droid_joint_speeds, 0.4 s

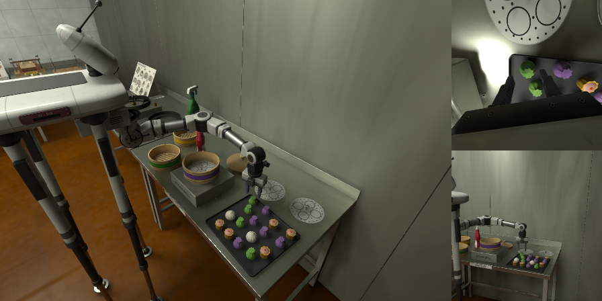R joints 13 94 97 73 85 84 72, 647 -468 71, 0 0 -100, 38 -93 0, 53. Torso joints 683. Base. Camera 81 -1079 872, 46 69 -56, 83 -56 -1

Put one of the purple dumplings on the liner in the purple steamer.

[-0.01, 0.00, 0.00, 0.00, 0.00, 0.00, 0.00, 0.52, 0.000, -0.115, -0.156, 0.000]
